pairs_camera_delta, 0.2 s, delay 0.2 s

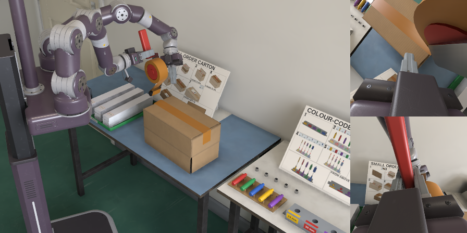R -117 -289 2022, 76 -34 55, 60 6 -79, 26. L -8 -165 2070, 9 99 -12, -93 12 35, 0. Base. Camera 2014, 0 -84 -54

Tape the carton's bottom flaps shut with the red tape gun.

R: position x=+1 y=-1 z=+2 rotation rx=+0.0 ry=+0.3 rz=-0.3 grip=-26 | L: position x=+1 y=-1 z=+1 rotation rx=-0.1 ry=-0.2 rz=+0.3 grip=+1 | base forward=+0 left=+0 turn_left=+0.0
